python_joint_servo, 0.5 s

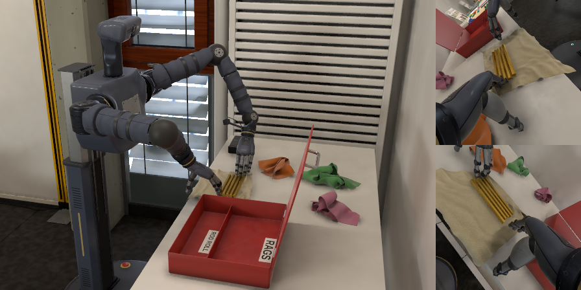R joints 94 16 -123 124 -145 64 -78, 395 17 839, -3 -2 -100, 89 45 -4, 96, tips 15 -12 123, 21 105 124, 4 106 125, -13 107 121, -28 104 102. L joints -62 138 7 93 11 37 61, 453 315 820, -9 2 -100, -19 98 4, 96, tips 15 12 123, 21 -101 126, 4 -106 125, -12 -107 122, -27 -102 104. Torso joints 680. Base. Camera 1031 -1624 1747, -31 87 -38, 94 33 0
right.servo_j([1.633, 0.282, -2.145, 2.158, -2.536, 1.113, -1.355])
right.gripper.move(0.096)
right.move_thumb(0.015, -0.012, 0.123)
right.move_index(0.021, 0.105, 0.124)
right.move_middle(0.004, 0.106, 0.125)
right.move_ring(-0.013, 0.107, 0.121)
right.move_little(-0.028, 0.104, 0.102)
left.servo_j([-1.088, 2.417, 0.117, 1.627, 0.190, 0.650, 1.065])
left.gripper.move(0.096)
left.move_thumb(0.015, 0.012, 0.123)
left.move_index(0.021, -0.101, 0.126)
left.move_middle(0.004, -0.106, 0.125)
left.move_ring(-0.012, -0.107, 0.122)
left.move_little(-0.027, -0.102, 0.104)
torso.move(0.680)
base.move(0.000, 0.000, 0.000)

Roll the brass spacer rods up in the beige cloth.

right.servo_j([1.635, 0.283, -2.144, 2.159, -2.533, 1.113, -1.356])
right.move_thumb(0.015, -0.012, 0.124)
right.move_index(0.021, 0.106, 0.124)
right.move_ring(-0.012, 0.107, 0.121)
right.move_little(-0.028, 0.105, 0.102)
left.servo_j([-1.091, 2.420, 0.145, 1.646, 0.166, 0.625, 1.101])
left.move_index(0.021, -0.109, 0.123)
left.move_middle(0.005, -0.107, 0.125)
left.move_little(-0.028, -0.104, 0.102)
torso.move(0.679)
